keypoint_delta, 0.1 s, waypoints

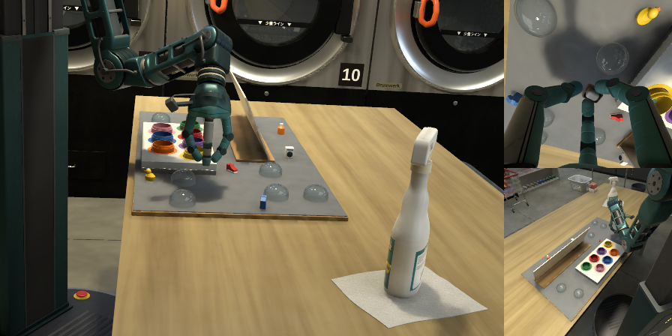R -60 478 1529, 0 100 -1, -4 1 100, 21, tips 0 -18 151, 17 10 152, -17 10 152. Base. Camera 560, 2 31 95, 100 -8 0

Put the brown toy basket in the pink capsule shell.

R482492546503499507492499497t500500500i498498499m502498499 B501500501
